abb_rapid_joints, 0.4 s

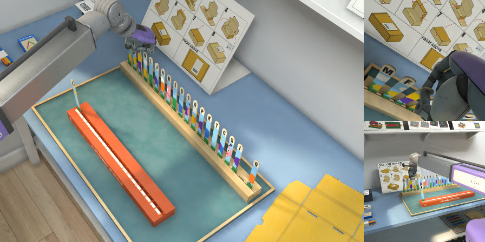R joints -31 96 282 -12 -65 25, 790 431 140, -7 1 -100, 99 15 -7, 0, tips 18 41 103, 20 52 101, 6 35 83, -8 31 75, -18 32 67. Torso joints 523. Base. Camera 464 -601 1101, 27 58 -77, 92 -38 4
MoveAbsJ [-31.5,96.4,281.6,-12.3,-65.5,25.5], vmax, fine, tool0;
g_MoveTo 0.0;
Set_thumb [17.6,40.5,102.7];
Set_index [20.2,51.7,101.4];
Set_middle [6.3,34.6,83.2];
Set_ring [-8.5,30.5,75.3];
Set_little [-17.8,31.6,67.2];
Set_torso [523.3];
Set_base [0.0,0.0,0.0];

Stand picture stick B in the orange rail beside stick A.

MoveAbsJ [-31.5,98.9,284.7,-12.1,-67.9,24.9], vmax, fine, tool0;
Set_thumb [19.6,56.5,92.7];
Set_index [23.2,37.7,91.4];
Set_middle [6.3,32.6,76.9];
Set_ring [-8.3,29.0,69.4];
Set_little [-15.8,30.3,60.4];
Set_base [0.0,-0.2,0.0];
